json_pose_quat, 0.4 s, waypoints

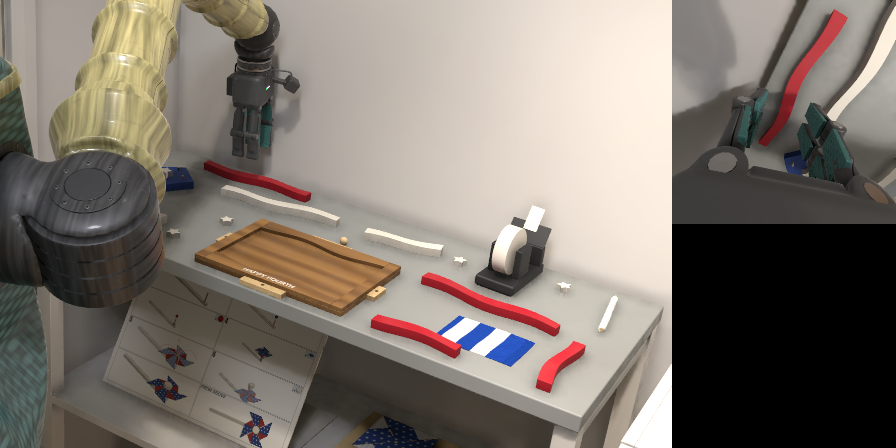R 1015 -202 80, 7 -3 -100, -98 19 -7, 52. Camera -892 -555 782, 91 8 -40, 13 -99 10
{"arm": {"position": [1.015, -0.202, 0.080], "rotation": [0.019, -0.637, 0.770, -0.032], "gripper": 0.052}}

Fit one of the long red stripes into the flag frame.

{"arm": {"position": [1.014, -0.203, 0.077], "rotation": [0.021, -0.637, 0.770, -0.034]}}
